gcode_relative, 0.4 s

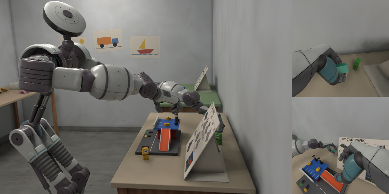R 708 -185 253, -17 65 -74, 97 26 0, 50, tips 21 23 153, 30 93 154, 6 93 154. L 958 94 46, 6 -53 -85, -99 -12 0, 33, tips 21 -30 153, 30 -82 154, 6 -84 154. Base. Camera 849 -1588 601, -17 97 -20, 99 16 -4

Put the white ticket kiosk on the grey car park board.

T2 G91 G1 X-15.7 Y-9.0 Z53.4 A0.0 B0.0 C0.0 S18.2
T2 M100 (index) 0.2 1.5 0.3
T2 M100 (middle) -0.1 1.4 0.1
